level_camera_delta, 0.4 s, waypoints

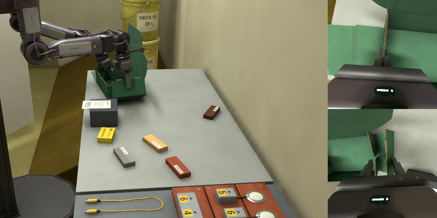R -147 676 1704, 11 99 12, 36 7 -93, 56. L -240 758 1969, 37 92 14, 37 0 -93, 2. Base. Camera 776, 1 43 90, 100 -3 0

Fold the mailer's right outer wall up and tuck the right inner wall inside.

R479478558500499501499 L496514500500500501498 B500500500
